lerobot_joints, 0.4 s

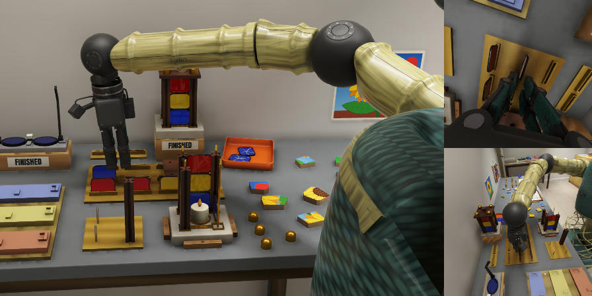R joints 106 -19 69 51 116 86 -23, 767 374 861, 0 -10 -99, 100 -4 0, 17. Torso joints 481. Base. Camera -481 383 1426, 90 -17 -40, -17 -98 3
{"j1.pos": 106.2, "j2.pos": -19.1, "j3.pos": 69.5, "j4.pos": 50.6, "j5.pos": 116.2, "j6.pos": 86.3, "j7.pos": -22.8, "grip.pos": 15, "t1.pos": 481.1, "forward.pos": 0.0, "left.pos": 0.0, "turn_left.pos": 0.0}

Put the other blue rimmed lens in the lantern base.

{"j1.pos": 106.1, "j2.pos": -19.2, "j3.pos": 69.5, "j4.pos": 50.5, "j5.pos": 116.2, "j6.pos": 86.3, "j7.pos": -22.9, "grip.pos": 0, "t1.pos": 481.1, "forward.pos": 0.0, "left.pos": 0.0, "turn_left.pos": 0.0}
